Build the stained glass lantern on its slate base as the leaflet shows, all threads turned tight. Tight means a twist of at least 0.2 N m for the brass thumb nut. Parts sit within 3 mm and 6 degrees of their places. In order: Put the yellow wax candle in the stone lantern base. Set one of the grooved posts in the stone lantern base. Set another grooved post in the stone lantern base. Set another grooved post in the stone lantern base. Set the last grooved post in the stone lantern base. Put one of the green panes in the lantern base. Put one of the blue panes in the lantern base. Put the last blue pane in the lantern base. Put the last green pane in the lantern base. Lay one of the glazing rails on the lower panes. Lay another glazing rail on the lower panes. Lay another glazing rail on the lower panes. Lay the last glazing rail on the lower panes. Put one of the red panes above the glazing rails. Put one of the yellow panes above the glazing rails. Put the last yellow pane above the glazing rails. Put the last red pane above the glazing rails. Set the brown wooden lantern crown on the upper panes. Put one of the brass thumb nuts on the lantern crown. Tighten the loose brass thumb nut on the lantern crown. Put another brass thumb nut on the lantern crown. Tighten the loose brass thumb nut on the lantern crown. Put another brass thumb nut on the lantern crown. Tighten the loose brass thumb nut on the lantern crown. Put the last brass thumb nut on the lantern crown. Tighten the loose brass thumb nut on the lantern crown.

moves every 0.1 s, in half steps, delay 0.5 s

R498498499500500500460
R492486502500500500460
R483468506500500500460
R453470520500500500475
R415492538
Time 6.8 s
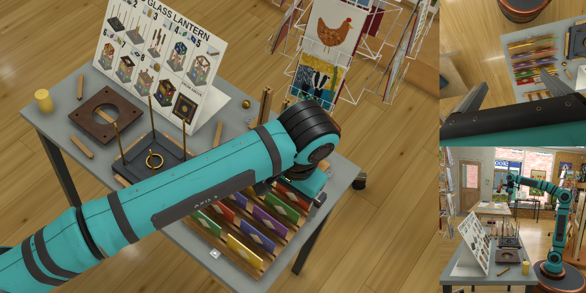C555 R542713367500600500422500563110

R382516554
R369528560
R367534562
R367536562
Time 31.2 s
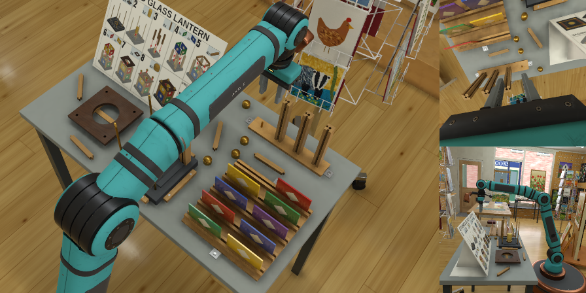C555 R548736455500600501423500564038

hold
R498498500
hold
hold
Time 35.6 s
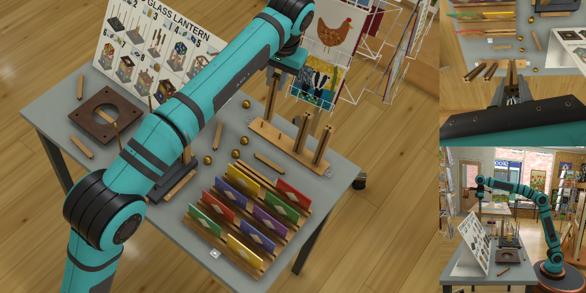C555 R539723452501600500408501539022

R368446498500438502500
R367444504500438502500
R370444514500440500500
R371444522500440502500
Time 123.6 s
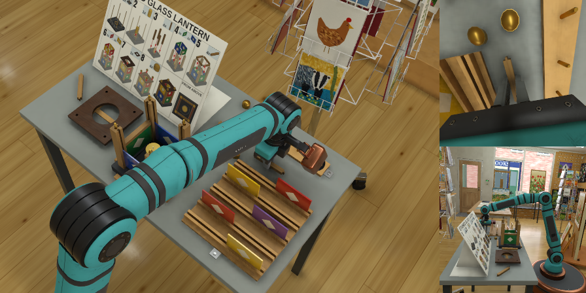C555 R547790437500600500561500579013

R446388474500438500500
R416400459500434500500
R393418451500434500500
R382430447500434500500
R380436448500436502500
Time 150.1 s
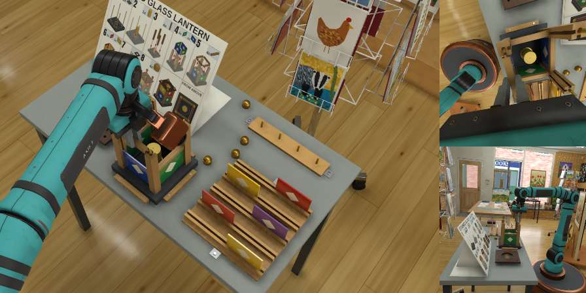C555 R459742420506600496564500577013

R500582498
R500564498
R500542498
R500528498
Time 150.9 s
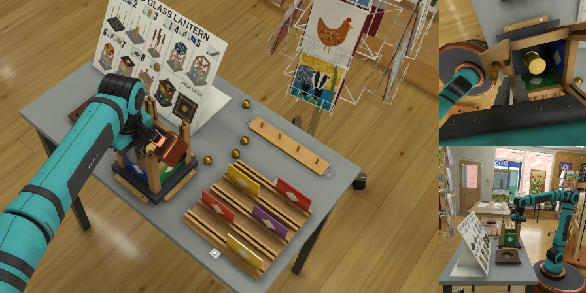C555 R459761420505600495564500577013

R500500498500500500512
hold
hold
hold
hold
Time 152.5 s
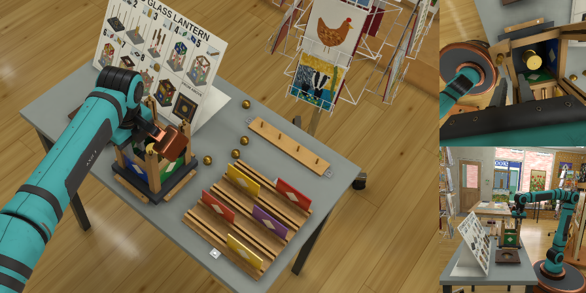C555 R459747420505600497564499577025

R612528419
R623530440502500500500
R634530467500500500500
R639532486500500500500
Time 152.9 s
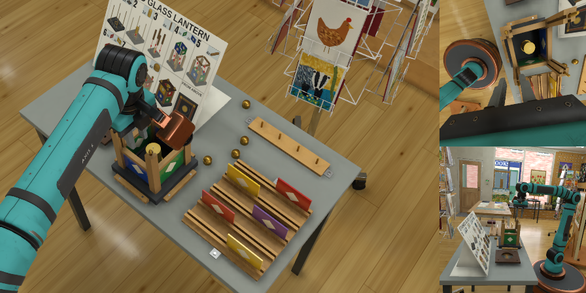C555 R465732410503600497564500577028

R630552499500500500500
R610576501500500500500
R570604501500500500500
R535618500502500500500
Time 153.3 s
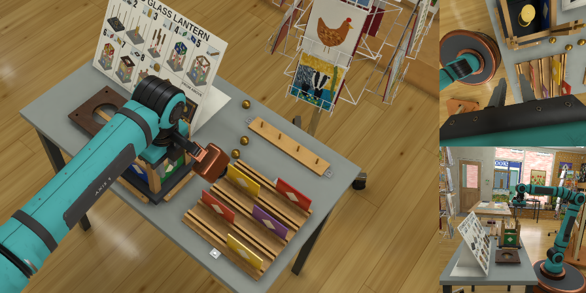C555 R486736396502600499564500577028

R508606500502500500500
R500580500
R498544500
hold
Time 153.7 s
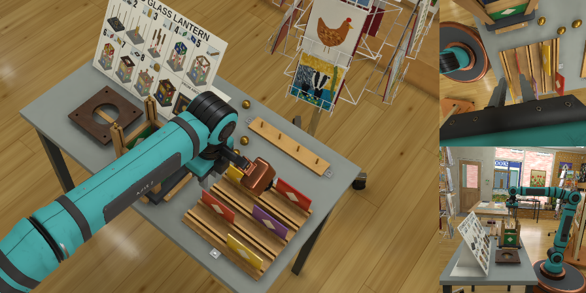C555 R508747395500600499564501577028

hold
R500498498
R500498498
hold
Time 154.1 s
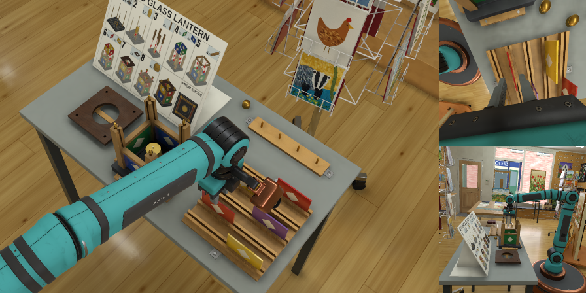C555 R511765396500600500564500577028

hold
hold
R498498500
hold
hold
R498498499
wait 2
R498518499
R498536499
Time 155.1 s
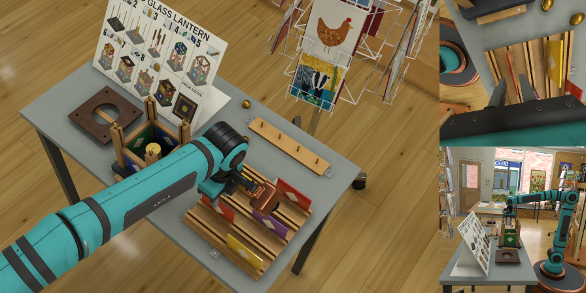C555 R511766396500600500564500577028

R498544499
R500536498
R500520498
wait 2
R498498500500500500472
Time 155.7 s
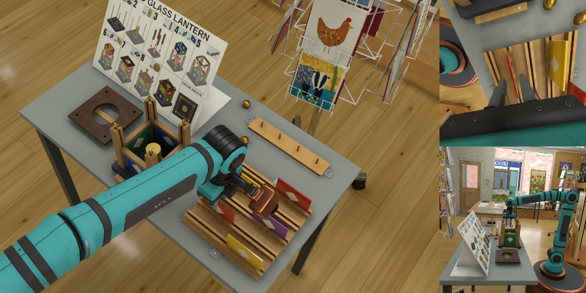C555 R510772396500600500564500577028

hold
hold
hold
hold
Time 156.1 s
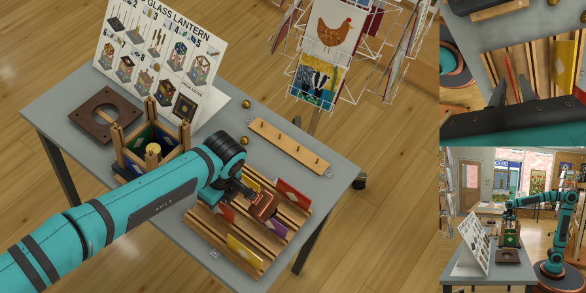C555 R511774396500600500564500577028

hold
R500476498
R498450499
R496412501500496500500
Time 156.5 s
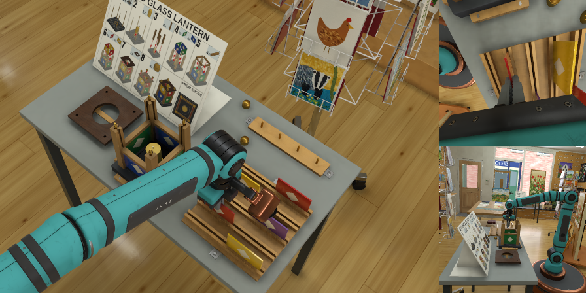C555 R511775396500600500564500577003

R491386504500490500500
R477368516500476500500
R462366530500460500500
R445374545500440500500
R434384556500424502500
R427390562500414502500
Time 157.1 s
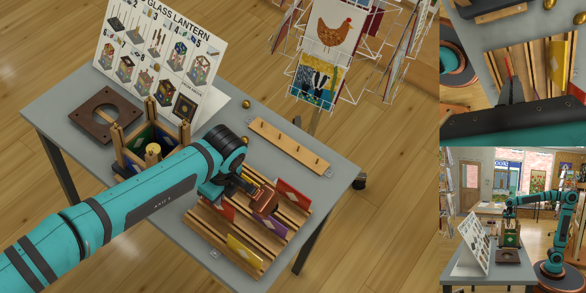C555 R510764396500600500563500578003

R423392563500410502500
R421394563500410502500
R421400563502408501500
R426424560502404501500
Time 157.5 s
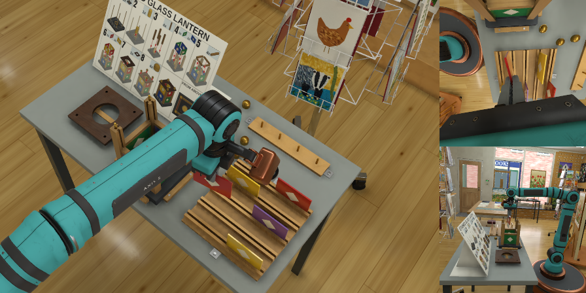C555 R503741402501600500539500592003

R437458553500400502500
R455510536500412502500
R476548520500432502500
R491562504500460502500
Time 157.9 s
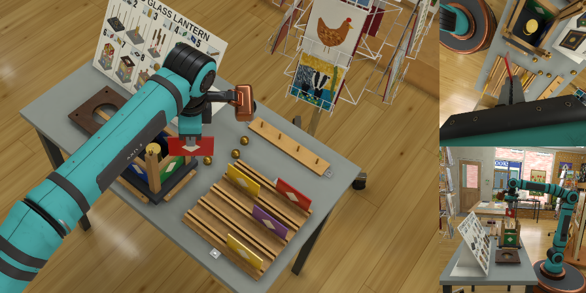C555 R489721414501600499483501599003

R498554499
R500532498
hold
hold
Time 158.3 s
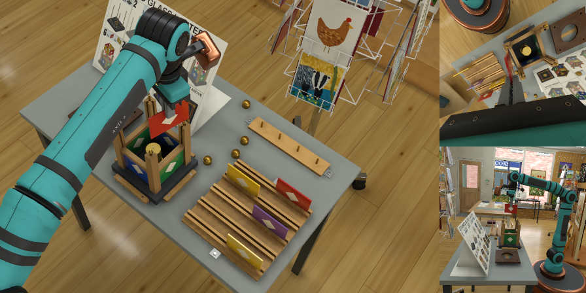C555 R479716423500600499431501573003

hold
R498506499
R498512499
R500514498
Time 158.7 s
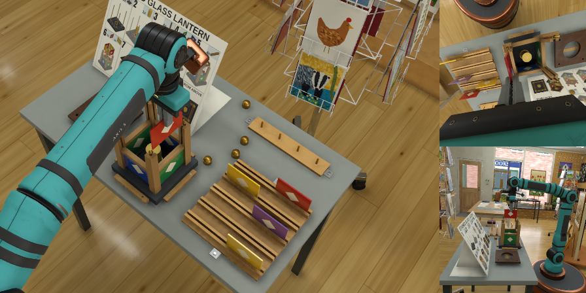C555 R479725423500600500423500564003

R500510498502500500500
R499508496
R499506496
R500504498
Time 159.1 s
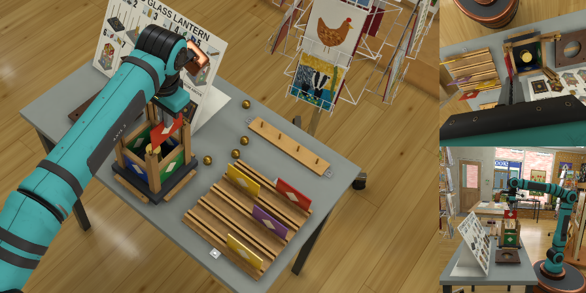C555 R478727423500600500423500564003

hold
hold
hold
R500514498
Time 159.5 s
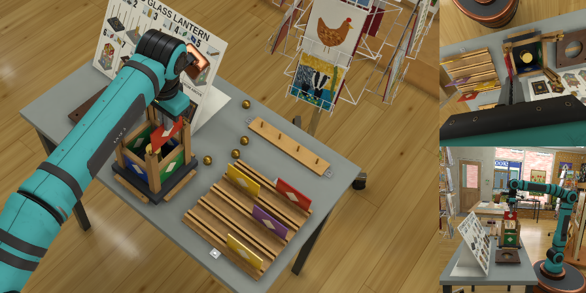C555 R479729423500600500423500564003

R500532498
R500558498
R500572498
R497568497
R498552499
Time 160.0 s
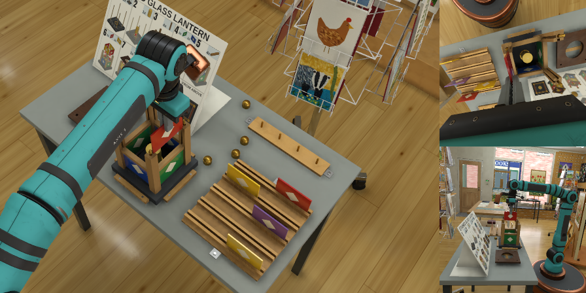C555 R479729423500600500423500564003

R498534499
R500522498
R500512498
hold
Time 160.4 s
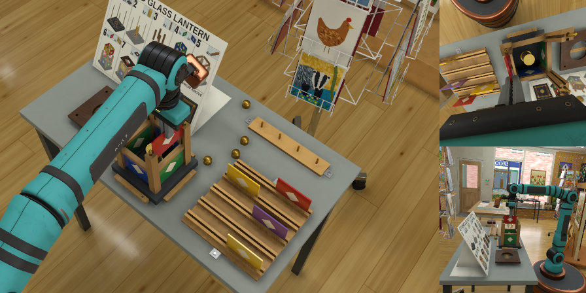C555 R479740423500600500423500564003

hold
R500502498500500500513
hold
hold
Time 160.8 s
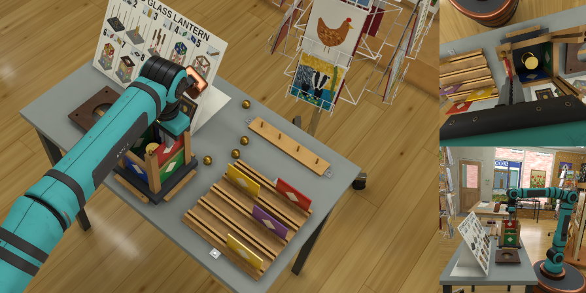C555 R479747423500600500423500564003

hold
hold
hold
R500474498500500500512
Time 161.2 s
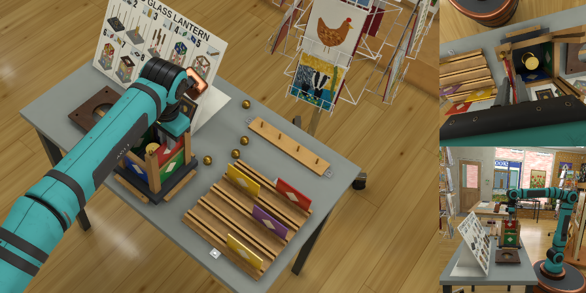C555 R479748423500600500423500564016

R500446498500496500500
R500406498500478500500
R502388493500454500500
R523418469500428500500
R549474442500412500500
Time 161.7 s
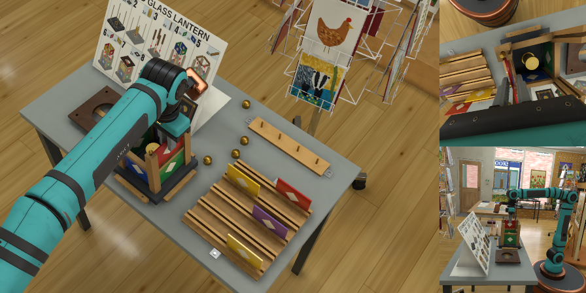C555 R479748423500600500423500564018

R579532429500404500500
R599564434500404500500
R615578459500404500500
R626578483498406499500
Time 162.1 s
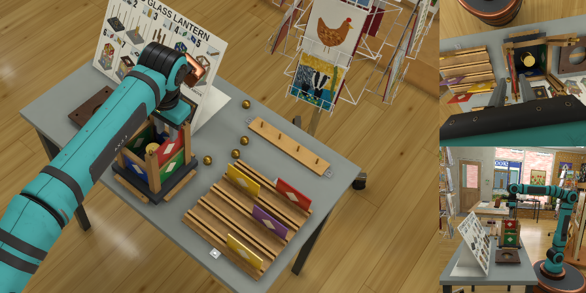C555 R479731422500600500413500549028

R632570510500408498500
R632566525500414498500
R617576531500426498500
R595588526500442498500
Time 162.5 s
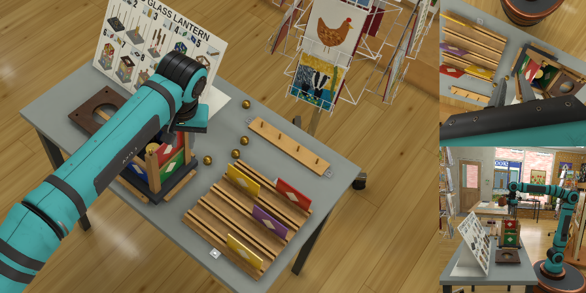C555 R493737411499600501400500491028

R555588515500464498500
R524574506
R502542501
hold
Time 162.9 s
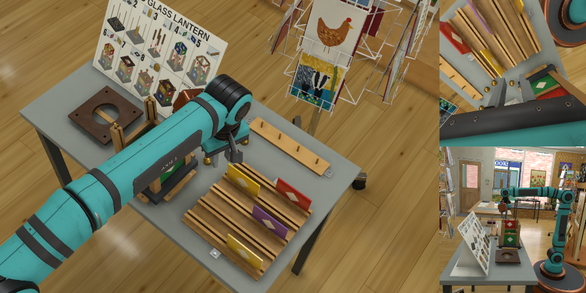C555 R517750413499600500421500439028

hold
hold
R500516500
R498534500
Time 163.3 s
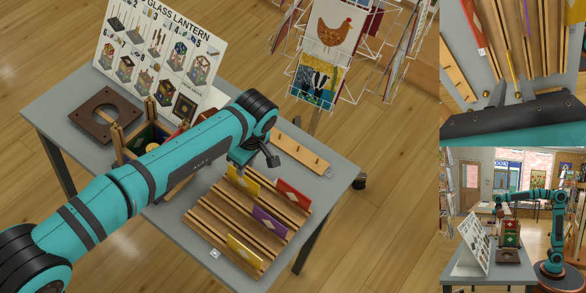C555 R527765416500600500436500423028

R498544500
R498536499
R500520498
hold
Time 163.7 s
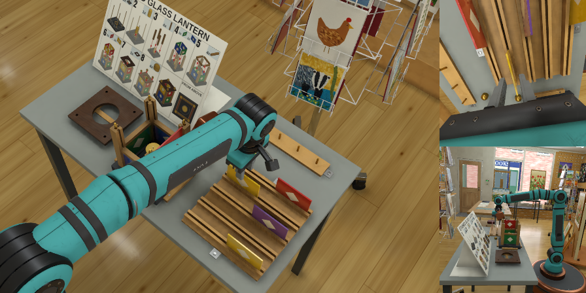C555 R527767416500600500436500423028

hold
hold
R498498499500500500472
hold
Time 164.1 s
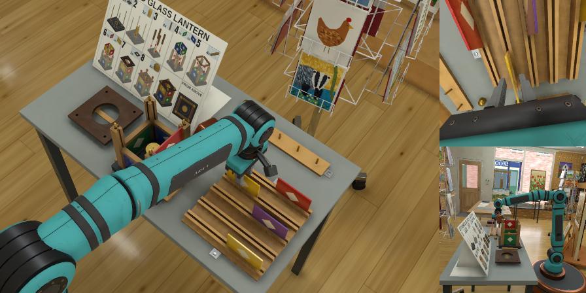C555 R527774416500600500436500423028

hold
hold
hold
hold
R498476499
